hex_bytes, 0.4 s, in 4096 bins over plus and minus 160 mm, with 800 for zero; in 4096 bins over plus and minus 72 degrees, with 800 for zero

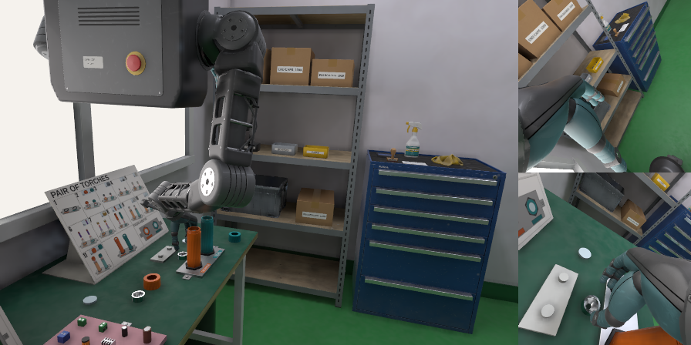R -237 508 1080, 0 100 0, 43 0 90, 49, tips 15 15 124, 24 79 125, 6 79 125, -10 40 66. L -217 -25 1529, -1 100 0, -77 0 -64, 96, tips 15 12 123, 21 -106 124, 4 -106 125, -13 -107 122. Base. Camera 563, 1 22 97, 100 -4 0

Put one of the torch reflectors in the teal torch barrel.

80580198C800800800A1080E8897F47F17A98017FF7B77F4800800800800800800800800800000800800800800800800800800800800800800800800800
